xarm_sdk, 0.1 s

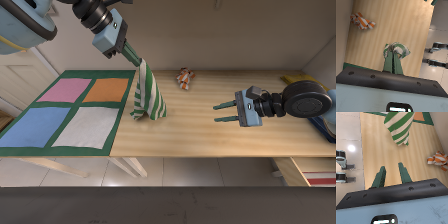R 446 -187 972, 32 65 -69, 90 1 43, 36. L 550 103 1121, 22 -44 -87, -97 1 -25, 3. Base. Head 0 52. Camera 189 0 1306, 62 0 -78, 0 -100 0
right.set_servo_cartesian([445.7, -187.5, 972.4, 148.4, -35.6, 110.3])
right.set_gripper_position(275)
left.set_servo_cartesian([550.0, 102.7, 1120.8, -163.8, -25.4, -97.6])
left.set_gripper_position(21)
base.move(0.0, 0.0, 0.0)
head.move(0.0, 51.5)

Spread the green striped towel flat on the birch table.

right.set_servo_cartesian([445.8, -187.2, 972.4, 148.4, -35.6, 110.4])
left.set_servo_cartesian([547.7, 91.6, 1148.9, -163.8, -26.1, -98.1])
left.set_gripper_position(2)
base.move(0.3, 0.1, 0.0)
